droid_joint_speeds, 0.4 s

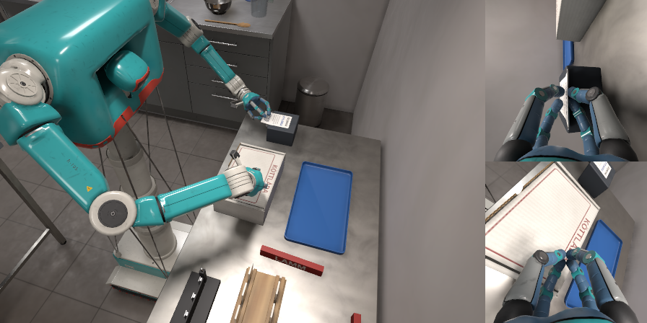R joints 43 26 -47 74 79 -58 41, 508 -51 141, 8 66 -74, 99 -14 -2, 6, tips 0 -10 123, 9 0 123, 0 10 123, -10 0 123. L joints 5 52 -44 75 16 33 80, 447 346 81, 78 -59 -18, -56 -55 -62, 14, tips 0 12 123, 13 0 123, 0 -16 123, -13 0 123. Torso joints 660. Base. Camera 641 -674 915, -19 66 -73, 96 27 0

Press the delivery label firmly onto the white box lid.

[0.00, 0.00, 0.00, 0.00, 0.00, 0.00, 0.00, 0.96, 0.000, 0.000, 0.000, 0.000, 0.000, 0.000, 0.000, 0.000, 0.000, 0.000, 0.000, 0.000, 0.00, 0.00, 0.00, 0.00, 0.00, 0.00, 0.00, 0.99, 0.000, -0.014, -0.001, -0.016, 0.000, 0.000, 0.000, 0.013, -0.001, 0.017, 0.000, 0.002, 0.000, 0.000, 0.000, 0.000]
